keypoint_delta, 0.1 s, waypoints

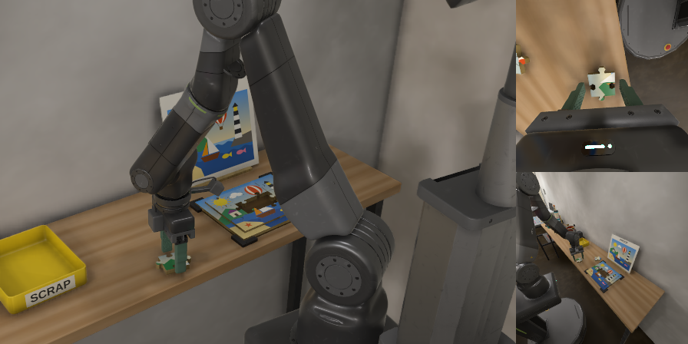R -128 800 1060, 0 100 0, 46 0 -89, 64. Base. Camera 822, 2 49 87, 100 -5 0

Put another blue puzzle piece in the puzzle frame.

R500501500510500480490500522 B500500501
